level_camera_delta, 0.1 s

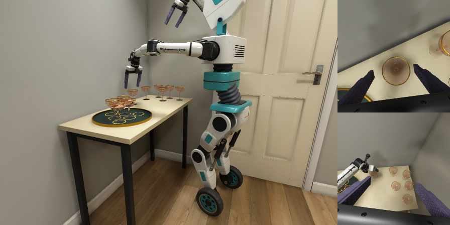R 24 -270 1528, -49 80 33, 60 4 80, 128. L -304 200 1490, -22 95 20, 65 0 76, 112. Base. Camera 1114, 0 28 96, 100 0 0

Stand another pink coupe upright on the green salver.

R500500500 L499509507501499501500 B500500500
